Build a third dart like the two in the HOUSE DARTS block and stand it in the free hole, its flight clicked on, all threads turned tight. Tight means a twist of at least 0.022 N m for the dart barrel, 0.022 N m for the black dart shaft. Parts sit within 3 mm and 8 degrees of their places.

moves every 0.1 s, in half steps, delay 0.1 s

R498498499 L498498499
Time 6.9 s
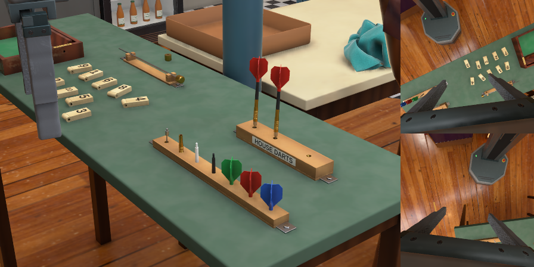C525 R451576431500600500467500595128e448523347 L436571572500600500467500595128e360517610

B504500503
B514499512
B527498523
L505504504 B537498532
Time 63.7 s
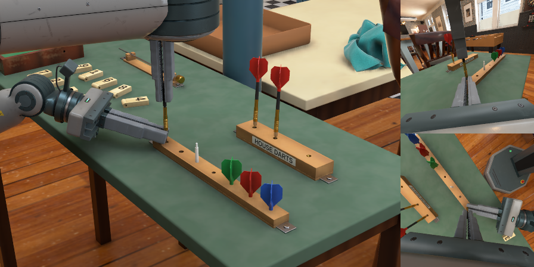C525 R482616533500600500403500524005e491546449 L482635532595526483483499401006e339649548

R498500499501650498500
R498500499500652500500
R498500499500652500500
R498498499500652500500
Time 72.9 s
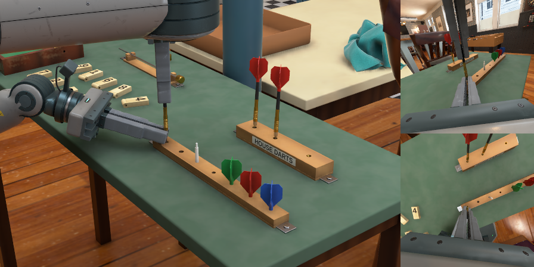C525 R482616533500600500496500400005e491546449 L482635532595526484483499401006e339649547

R498498499501652498500
R498498499501644498500
R498498499501606498500
R498498499500562500500
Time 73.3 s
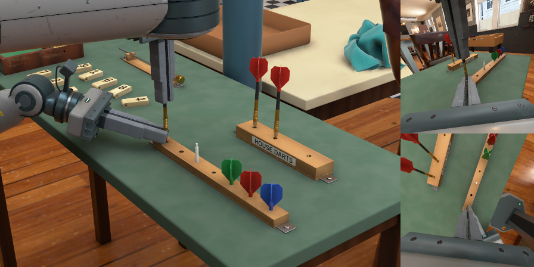C525 R482616533500600500418500442005e491545449 L482635532595526484483499401006e339649547

hold
hold
hold
hold
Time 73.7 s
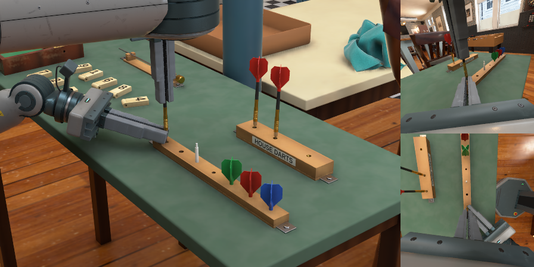C525 R482616533500600500409500458005e491545449 L482635532595526483483499401006e339649547

R498498499500454500510
R498498499500408500500
R498498499500368500500
R498498499500354500500
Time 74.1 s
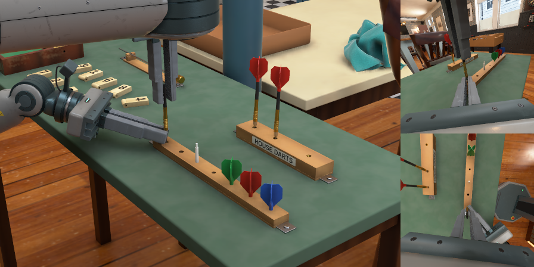C525 R482616533500600500418500442015e491545449 L482635532595526483483499401006e339649547

R498498499500348500500
R498498499500346500500
R498498499499346502500
R498498499499346502500
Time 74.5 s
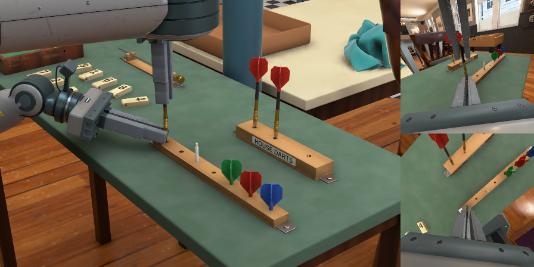C525 R482616533500600500495500400015e491546449 L482635532595526483483499401006e339649547

R498498499499346502500
R498498499502344501500e502496501
R498498499502344501500
R498498499500344500500
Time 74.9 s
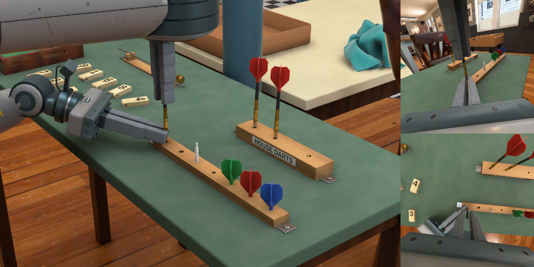C525 R482616533500600500563500422015e491546449 L482635532595526483483499401006e339649547

R498498499500346500500
R498498499499346502500
R498498499499346502500
R498498499499346502500
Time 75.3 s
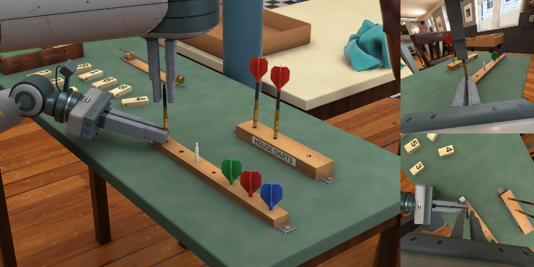C525 R482616533500600500600500495015e491545449 L482635532595526484483499401006e339649547

R497498498500346500500
R498498499500346500500
R498498499500344500500
R498498499499344502500
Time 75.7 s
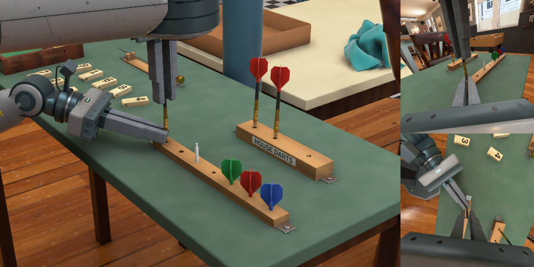C525 R482616533500600500571500571015e491545449 L482635532595526483483499401006e339649547

R498498499499344502500
R498500499499346502500
R498500499500346500500
R498498499500346500500
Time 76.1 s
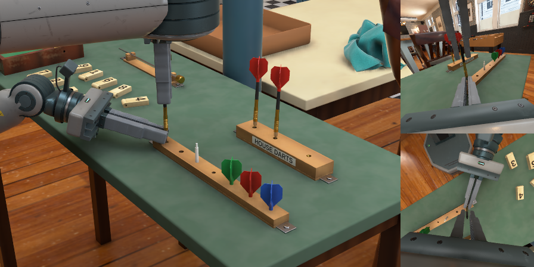C525 R482616533500600500495500600015e491546449 L482635532595526483483499401006e339649547

R498498499500346500500
R498498499500346500500
R498498499500346500500
R498498499500352500500
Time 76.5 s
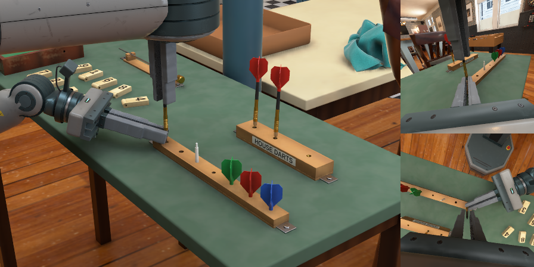C525 R482617533500600500416500555015e491546449 L482635532595526483483499401006e339649547

R498498499500392500500
R498498499500436500500
hold
hold
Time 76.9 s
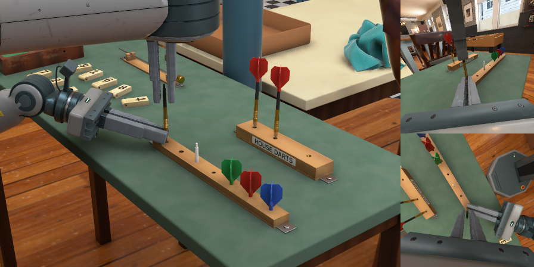C525 R482617533500600500400500501015e491546448 L482635532595526483483499401006e339649547

hold
hold
R498498499500510500485
R498498499500524500500e499494504
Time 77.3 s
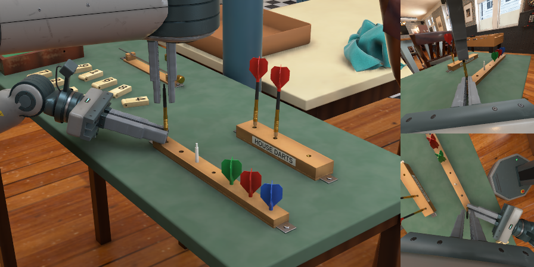C525 R482617533500600500400500499015e491546448 L482635532595526483483499401006e339649547

R498498499500562500500
R497498498500600500500
R497498498500630500500
R497498498500644500500
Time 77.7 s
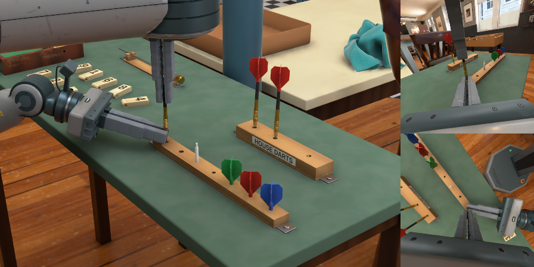C525 R482617533500600500403500525005e491545449 L482635532595526483483499401006e339649547

R497498498500650500500
R498498499500652500500
R498498499500654500500
R498498499500654500500
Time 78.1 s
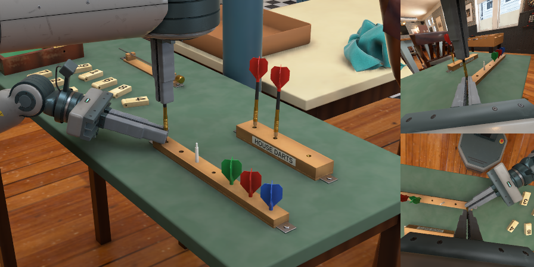C525 R482617533500600500450500586005e491545449 L482635532595526483483499401006e339649547

R496498499501652498500
R496498499501652498500
R497498500503652500500
R497498500503652500500e501498498
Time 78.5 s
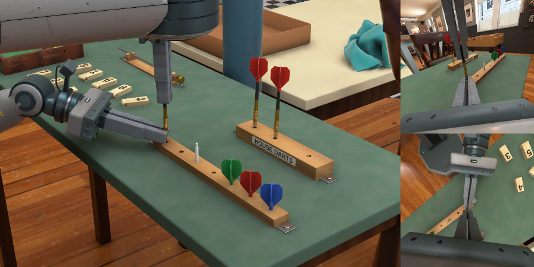C525 R482617533501600499529500596005e491545449 L482635532595526483483499401006e339649547

R498498499503652500500
R498498499503652500500
R498498499503654500500
R497498500501654498500
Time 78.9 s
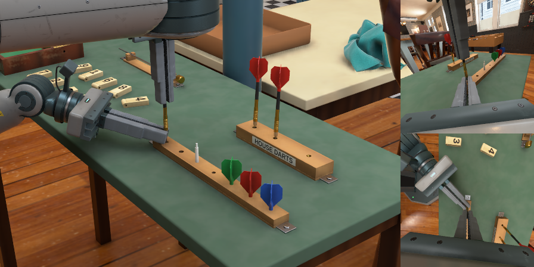C525 R482617533500600499590500543005e491545449 L482635532595526484483499401006e339649547

R497498500501654498500
R497498500501652498500
R498498499501652498500
R498498499501652498500
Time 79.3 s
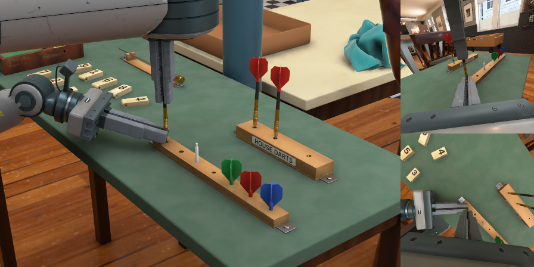C525 R482617533500600499593500463005e491545449 L482635532595526483483499401006e339649547

R498498499501652498500
R498498499501652498500
R498498499501652498500e501496498
R498498499501654498500
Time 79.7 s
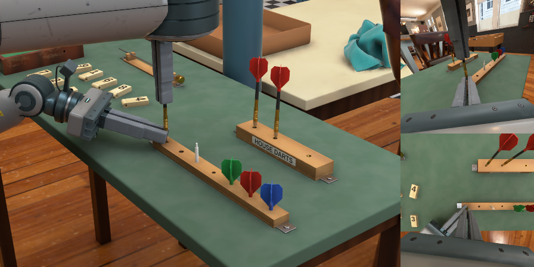C525 R482617533500600500526500403005e491546449 L482635532595526483483499401006e339649547

R498498499501654498500
R498498499501654498500
R498498499501652498500
R498498499501644498500
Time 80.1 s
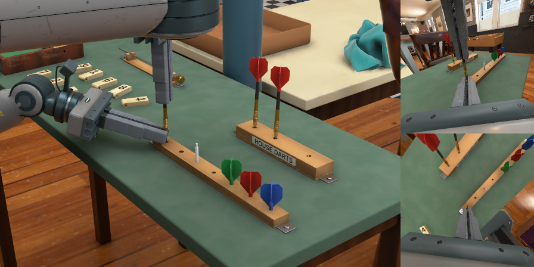C525 R482617533500600500446500416005e491545449 L482635532595526484483499401006e339649547

R498498499500606500500
R498498499500562500500
hold
hold
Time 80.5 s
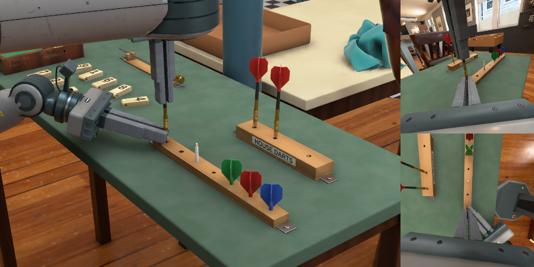C525 R482617533500600500411500455005e491545449 L482635532595526484483499401006e339649548

R498498499
hold
R498498499500492500510
R498498499500454500500
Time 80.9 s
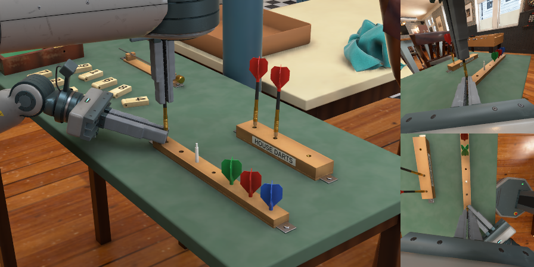C525 R482617533500600500409500458005e491545449 L482635532595526483483499401006e339649547

R498498499500410500500
R498498499500374500500
R498498499500356500500
R498498499500350500500
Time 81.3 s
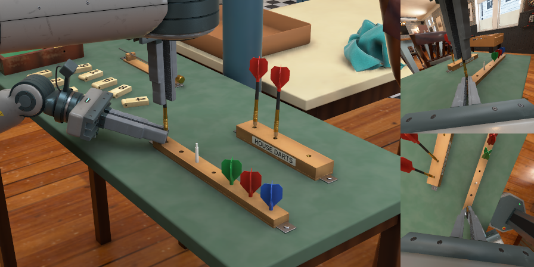C525 R482617533500600500446500416015e491545449 L482635532595526483483499401006e339649547

R498498499499346502500
R498498499499346502500
R498498499499346502500
R498498499502346501500
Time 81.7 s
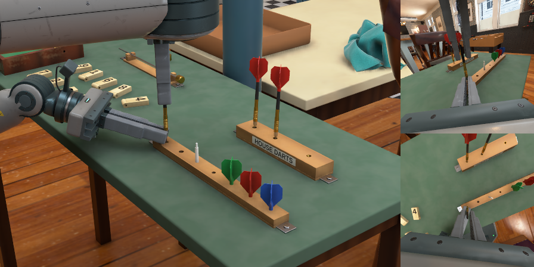C525 R482617533500600499515499401015e491546449 L482635532595526483483499401006e339649547

R498498499502346501500
R498498499502346501500
R498498499500346500500
R498498499500346500500e499494504
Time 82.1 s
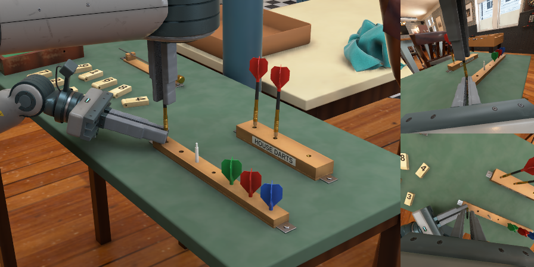C525 R482617533500600500589500454015e491546449 L482635532595526484483499401006e339649547

R498498499500346500500
R498498499499346502500
R498498499499346502500
R498498499499346502500
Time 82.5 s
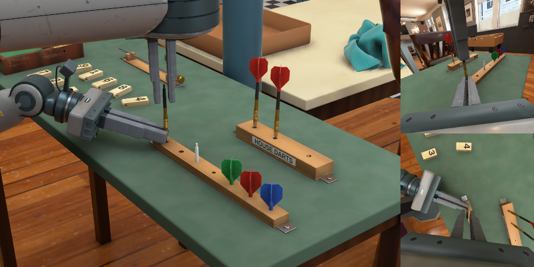C525 R482617533500600500597500525015e491545449 L482635532595526483483499401006e339649547

R498498499500346500500
R497498498500346500500
R498498499500346500500
R498498499500348500500
